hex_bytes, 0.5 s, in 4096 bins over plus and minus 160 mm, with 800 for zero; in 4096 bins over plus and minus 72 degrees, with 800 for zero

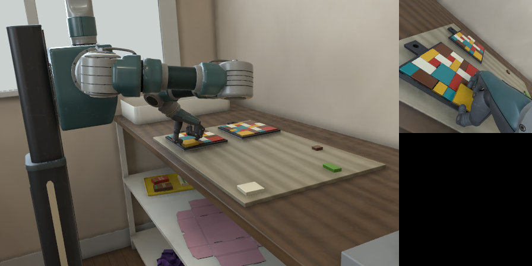R -63 368 1275, -1 100 4, 91 0 42, 28, tips 17 18 107, 16 78 108, 6 45 63, -10 42 56, -22 42 51. Base. Camera 400, -2 25 97, 100 7 0

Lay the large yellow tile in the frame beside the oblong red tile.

802801839800800800DCA800800800800800800800800800800800800800800800800800800
